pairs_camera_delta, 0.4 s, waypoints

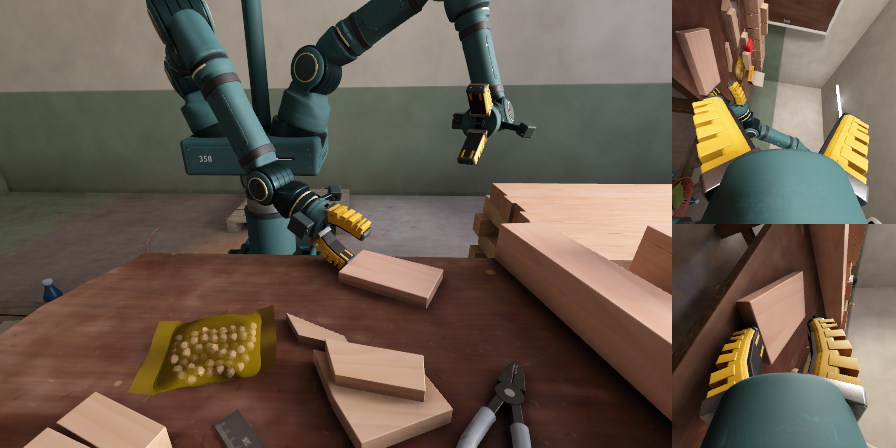R 31 38 583, 78 58 -24, 38 -73 -57, 49. L 251 -182 630, -58 33 -75, -2 -92 -40, 87. Camera 313, -1 -92 -40

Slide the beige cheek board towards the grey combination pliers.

R: position x=+50 y=+11 z=-28 rotation rx=-0.1 ry=+0.1 rz=+0.0 grip=-1 | L: position x=+0 y=+1 z=+0
